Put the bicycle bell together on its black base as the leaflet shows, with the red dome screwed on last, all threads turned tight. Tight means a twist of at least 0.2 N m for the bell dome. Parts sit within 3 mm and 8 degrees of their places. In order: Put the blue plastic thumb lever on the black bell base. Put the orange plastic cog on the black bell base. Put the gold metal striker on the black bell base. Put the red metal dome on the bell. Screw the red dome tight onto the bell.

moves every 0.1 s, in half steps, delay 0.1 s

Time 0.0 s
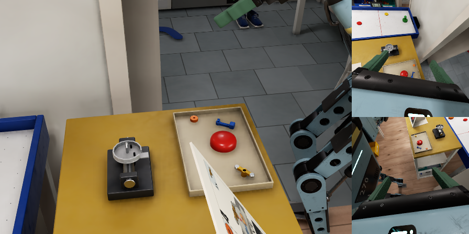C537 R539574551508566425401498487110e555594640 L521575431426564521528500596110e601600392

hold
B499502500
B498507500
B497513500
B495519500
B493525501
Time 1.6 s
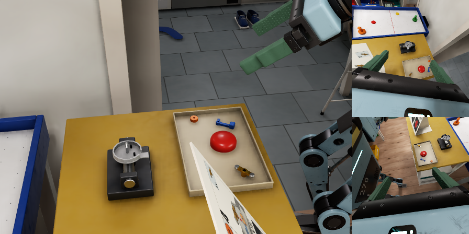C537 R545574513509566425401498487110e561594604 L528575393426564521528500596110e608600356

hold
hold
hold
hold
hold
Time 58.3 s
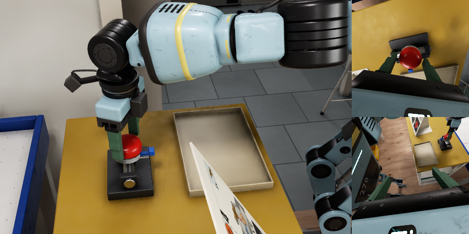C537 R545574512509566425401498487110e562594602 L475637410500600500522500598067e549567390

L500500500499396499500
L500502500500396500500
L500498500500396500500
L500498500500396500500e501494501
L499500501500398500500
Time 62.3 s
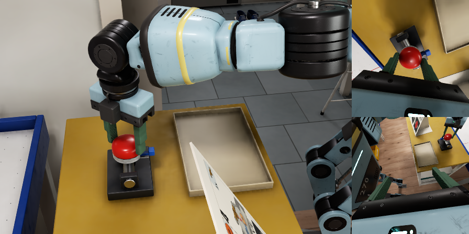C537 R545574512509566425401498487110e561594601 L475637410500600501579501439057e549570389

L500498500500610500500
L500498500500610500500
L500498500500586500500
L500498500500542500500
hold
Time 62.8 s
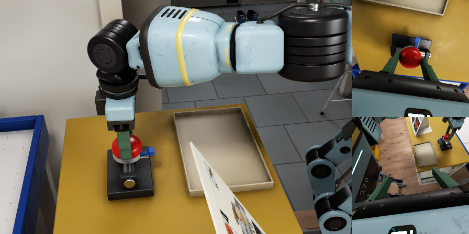C537 R545574512509566425401498487110e562594601 L475637410500600500502500400057e549571389

hold
L500498500500500500510
hold
hold
hold
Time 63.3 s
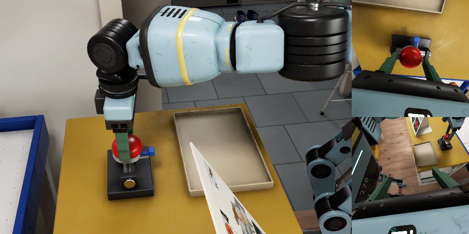C537 R545574512509566425401498487110e562594601 L475636410500600500501500400067e549571389

L500502500500494500500
L500500500500456500500e499508499
L500500500500418500500
L500502500500398500500
L500500500500396500500
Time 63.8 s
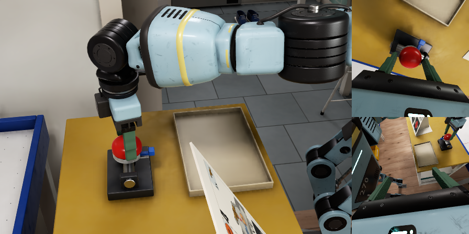C537 R545574512509566425401498487110e562594602 L475637410500600500540501408067e549571389

L500500500499394499500
L500500500499394499500e500498503
L500500500500394500500
L500500500500396500500
L500498500500396500500e500496500
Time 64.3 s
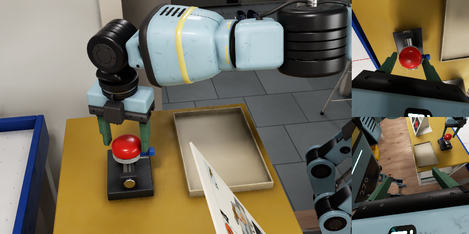C537 R545574512509566425401498487110e562594602 L475637410500600500599500483067e549570390

L500500500500394500500
L501500499500394500500
L500498500500396500500e499494501
L500500500499396499500
L499502501499394499500
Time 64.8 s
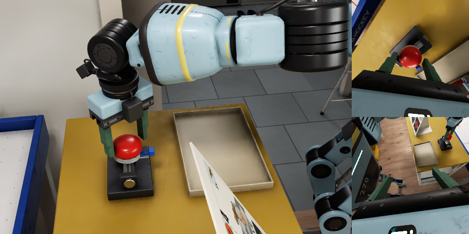C537 R545574512509566425401498487110e561594601 L475636410500600501569499572067e549568390

L499500501499394501500e499496501
L500500500499396501500
L501500499500396500500
L500500500500394500500
L500500500500394500500e499496501
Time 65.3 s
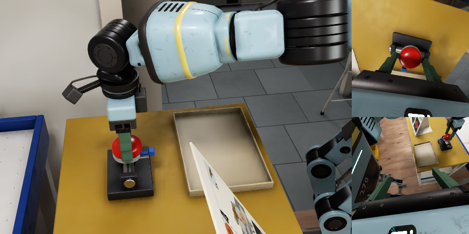C537 R545574512509566425401498487110e562594602 L475637410500600500479500598067e549566391

L500500500500396500500
L500498500499396499500
L499498501500394500500e498494504
L501502501500394500500
L501502499500398500500
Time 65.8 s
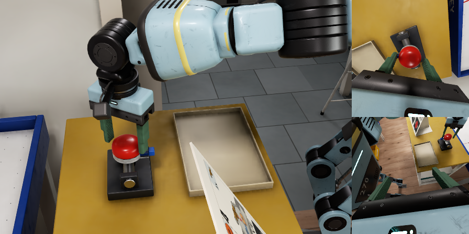C537 R545574512509566425401498487110e561594601 L475637410500600500407500536067e548564392

L500498500500416500500
L500498500500438500500
L500500500499460499500e497504503
L500500500500478500500
L500502500501490499500
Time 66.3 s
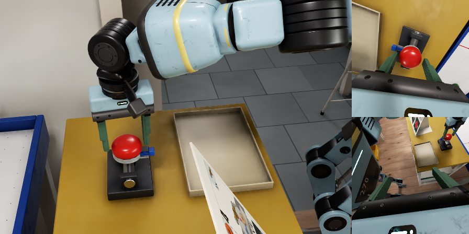C537 R545574512509566425401498487110e561594601 L475636410500600500403500476067e548563393

hold
hold
L500498500500502500460
L500498500499500501460
L500500500499500501460
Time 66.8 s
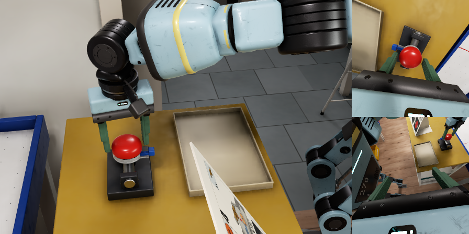C537 R545574512509566425401498487110e562594602 L475637410500600500403500474058e548563393

L500500500500500500490
L500500500500508500490
L500500500501544501490
L500500500501582501500
L500500500500598500500
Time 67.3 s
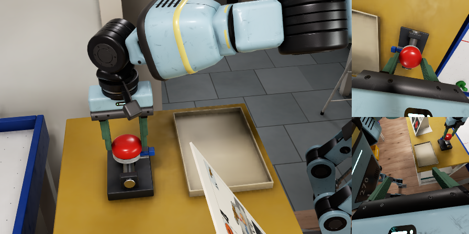C537 R545574512509566425401498487110e562594602 L475637410500600500400500496057e548563392

L500500500500602500500e503510494
L500500500501604501500
L500500500501604501500
L500500500501604501500
L500500500501604501500e500514492
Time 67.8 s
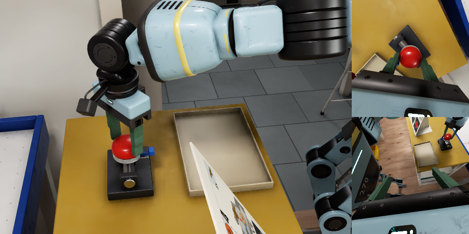C537 R545574512509566425401498487110e562594602 L475637410500600500439500579057e548565392

L500500500503604500500
L500500500503602500500
L500500500503604500500
L500500500503604500500
L500500500503604500500e500512494
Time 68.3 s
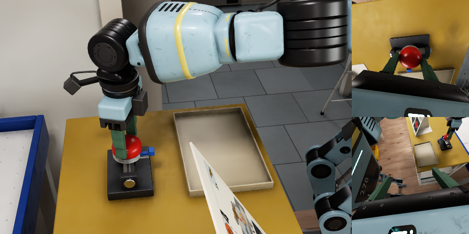C537 R545574512509566425401498487110e561594601 L475637410500600499531501595057e549567391

L500500500503602500500
L500500500501602499500
L500500500501604499500
L500500500501604499500e499510499
L500500500501604499500
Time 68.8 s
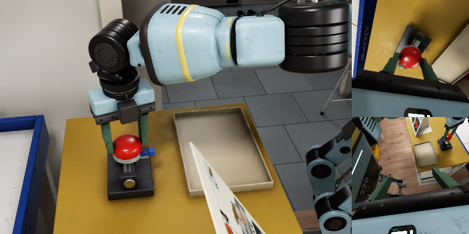C537 R545574512509566425401498487110e561594601 L475637410499600500596501529057e549568390

L500500500501604499500
L500500500500604497500
L500500500499604499500e499508501
L500500500499602499500
L500498500499592499500
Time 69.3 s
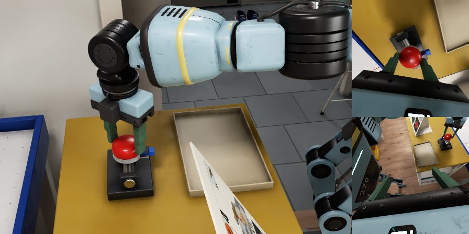C537 R545574512509566425401498487110e561594601 L475637410499600500579501438057e549570389

L500500500500578500500
L500502500500560500500
L500504500499548499500e499510501
L500504500500542500500
L500504500500538500500
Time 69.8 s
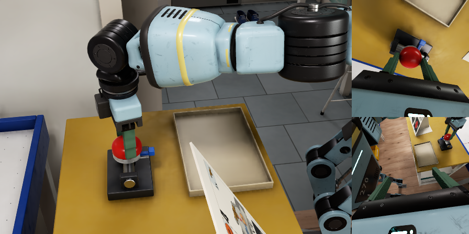C537 R546574512509566425401498487110e561594601 L475637410500600501530501404057e549571389

L500504500500532500500
L500504500500526500500
L500504500500516500500
hold
hold
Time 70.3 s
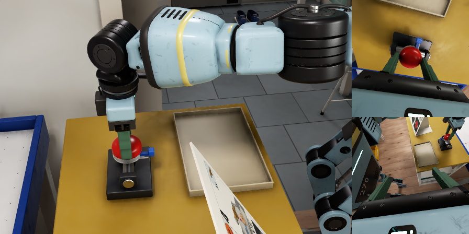C537 R546574512509566425401498487110e561594601 L475637410500600501510501401057e549572389

L500502500
L500498500500506500521
hold
hold
hold
L501498499
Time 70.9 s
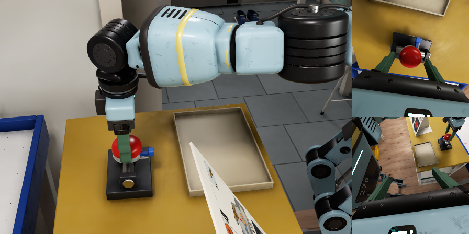C537 R545574512509566425401498487110e561594601 L475637410500600501508501400078e549571389

L500482500
L501462501
L508442503500494506500
L516434502498488513500
L523440501498482518500e542474452
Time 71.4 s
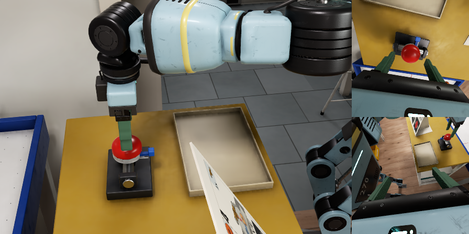C537 R545574512509566425401498487110e561594601 L476627410497600500511501401078e550567387

L528452504499478523500
L530460505499476523500
L525464506499478520500
L520474503501484516500
L513482502501490510500
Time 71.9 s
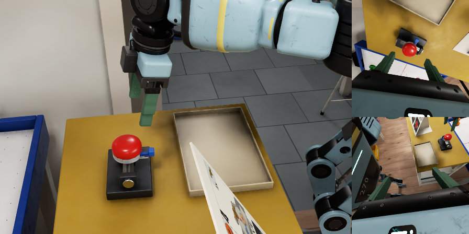C537 R546574512509566425401498487110e562594601 L483615411478597497529504404078e562561375

L506492500
L500498500499498501500
L500500500
hold
hold
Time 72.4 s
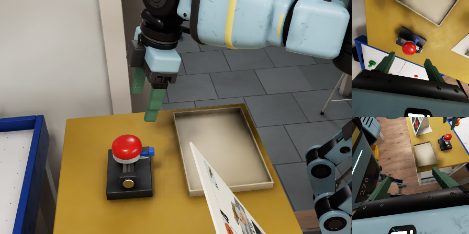C537 R545574512509566425401498487110e562594601 L484613412474597496533504406078e564561373

hold
hold
hold
L499502499
hold
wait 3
